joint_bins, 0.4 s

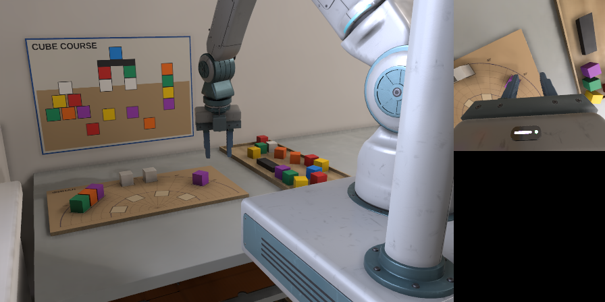R joints -14 40 -7 106 -2 26 30, 587 66 82, 15 -7 -99, -31 -95 2, 44. Torso joints 537. Base. Camera -318 469 382, 87 -41 -29, -43 -90 -1

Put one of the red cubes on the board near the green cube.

185 129 148 128 125 133 69 102 128 128 128 128
